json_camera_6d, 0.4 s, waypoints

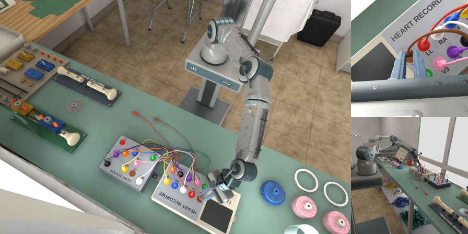R 112 319 802, -52 63 58, -46 -78 43, 12. Base. Camera 958, 5 -51 -86
{"arm": {"position": [0.112, 0.319, 0.802], "rotation": [-0.725, 0.043, -0.688, -0.455, -0.779, 0.431], "gripper": 0.012}, "base": [0.000, 0.000, 0.000]}

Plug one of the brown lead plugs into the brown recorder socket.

{"arm": {"position": [0.113, 0.325, 0.814], "rotation": [-0.725, 0.043, -0.687, -0.455, -0.779, 0.431], "gripper": 0.000}, "base": [0.000, 0.000, 0.000]}
